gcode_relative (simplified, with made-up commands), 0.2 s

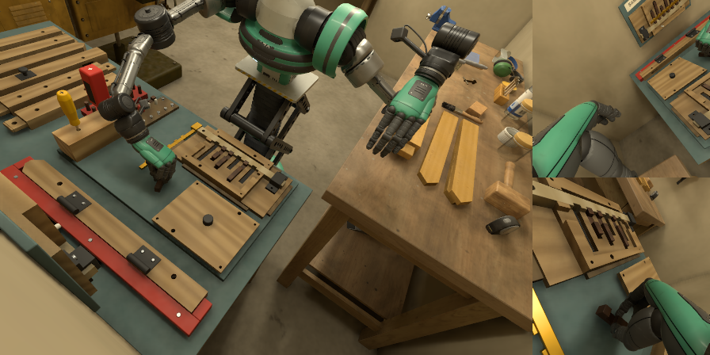R 590 7 847, 23 11 -97, -41 91 0, 2, tips 15 34 124, 16 58 125, 7 44 64, -10 42 57, -22 41 52. L 314 441 1141, 0 0 -100, -100 1 0, 96, tips 15 12 123, 21 -106 124, 4 -106 125, -13 -107 122, -28 -104 102. Base. Camera 907 410 1515, -61 -20 -77, -54 82 21

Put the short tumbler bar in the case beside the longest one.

T1 G91 G1 X-0.2 Y0.1 Z12.4 A0.0 B0.0 C0.0 S0.0
T1 M100 (middle) 0.0 1.0 -0.7
